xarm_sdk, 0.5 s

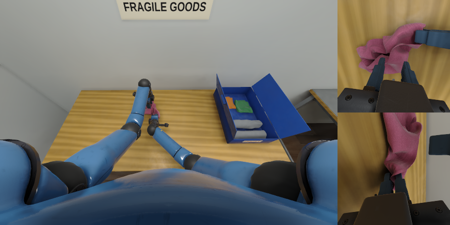R 565 102 29, 80 1 -60, 60 0 80, 10. L 633 152 93, 1 -1 -100, -98 18 -1, 37. Base. Head 0 58. Camera 99 0 830, 53 0 -85, 0 -100 0
right.set_servo_cartesian([565.5, 102.0, 29.0, 127.0, -0.1, 90.6])
right.set_gripper_position(95)
left.set_servo_cartesian([633.2, 152.2, 93.4, -179.4, -0.2, -100.5])
left.set_gripper_position(333)
base.move(0.0, 0.0, 0.0)
head.move(-0.1, 57.9)

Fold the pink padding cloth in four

right.set_servo_cartesian([560.9, 102.1, 22.5, 127.0, -0.1, 90.6])
right.set_gripper_position(40)
left.set_servo_cartesian([633.1, 152.2, 93.4, -179.4, -0.2, -100.5])
